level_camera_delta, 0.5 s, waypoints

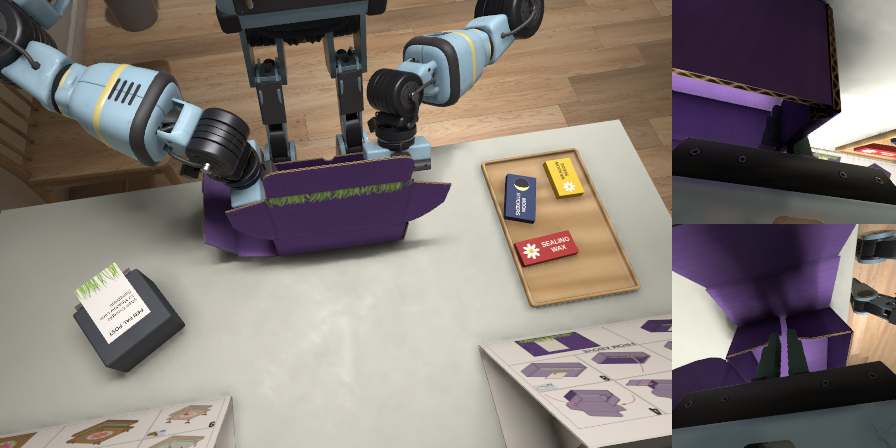R -132 714 375, 18 98 6, -16 -3 99, 10. L 103 748 387, 8 82 -57, 99 1 14, 9. Base. Camera 784, -1 91 42, 100 2 0

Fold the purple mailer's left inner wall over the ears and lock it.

R498507501501500501501 L502511500500500502501 B500500500
